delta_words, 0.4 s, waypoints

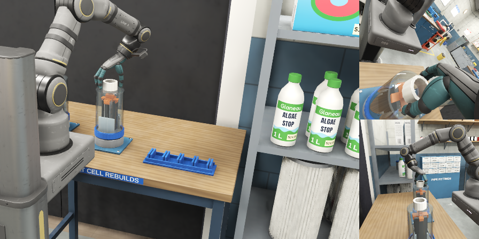R -213 425 1365, 0 100 1, -91 1 -42, 62, tips 12 2 104, 18 77 105, 4 76 105. Base. Camera 657, 3 37 93, 100 -8 0

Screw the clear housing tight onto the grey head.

R down 2 ccw 40t500500500i501501500m500500500 B501499500
